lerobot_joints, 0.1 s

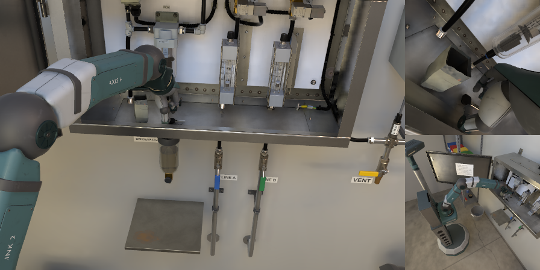R joints 21 29 73 39 -14, 690 -231 10, -1 -15 -99, 99 -16 1, 19, tips 17 23 106, 17 71 108, 6 44 74. Torso joints 548. Camera -242 -345 584, 83 3 -55, 5 -100 3
{"j1.pos": 20.7, "j2.pos": 29.4, "j3.pos": 73.3, "j4.pos": 38.5, "j5.pos": -14.2, "grip.pos": 20, "thumb_x.pos": 17.1, "thumb_y.pos": 22.7, "thumb_z.pos": 106.5, "index_x.pos": 16.7, "index_y.pos": 70.8, "index_z.pos": 108.1, "middle_x.pos": 6.4, "middle_y.pos": 43.6, "middle_z.pos": 74.3, "t1.pos": 548.2}

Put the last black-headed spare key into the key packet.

{"j1.pos": 20.7, "j2.pos": 29.9, "j3.pos": 74.3, "j4.pos": 37.3, "j5.pos": -14.2, "grip.pos": 21, "thumb_x.pos": 17.1, "thumb_y.pos": 22.5, "thumb_z.pos": 106.3, "index_x.pos": 16.7, "index_y.pos": 70.8, "index_z.pos": 108.1, "middle_x.pos": 6.3, "middle_y.pos": 43.6, "middle_z.pos": 74.4, "t1.pos": 548.2}
